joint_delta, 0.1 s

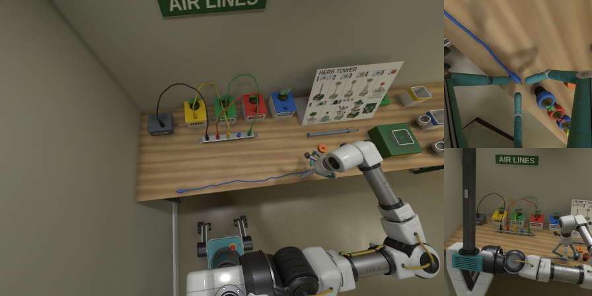R joints 146 97 -114 115 -97 101 -94, 452 -483 16, 8 -12 -99, 36 -92 14, 32, tips 0 -22 168, 20 11 168, -20 11 168. Torso joints 131. Base. Camera 311 -16 849, 36 -4 -93, -12 -99 -1

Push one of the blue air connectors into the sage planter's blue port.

R476510486516485469510501i500500500m500500500
